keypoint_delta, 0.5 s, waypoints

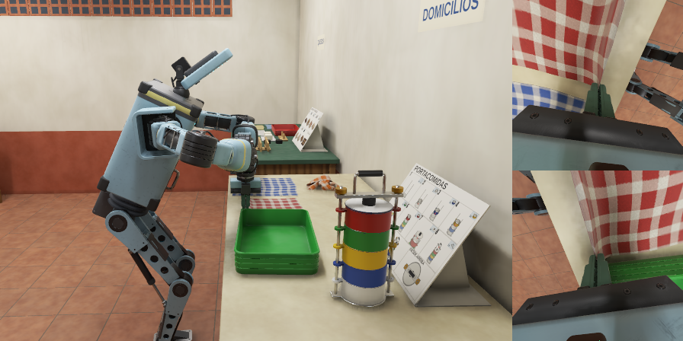R -40 528 1434, 0 100 1, 100 0 7, 2. L -56 528 1699, 1 100 -1, -100 0 -7, 2. Base. Camera 580, 0 25 97, 100 0 0

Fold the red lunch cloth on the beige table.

R547464503505501500496501499 L547465502504499500495499499 B500500500
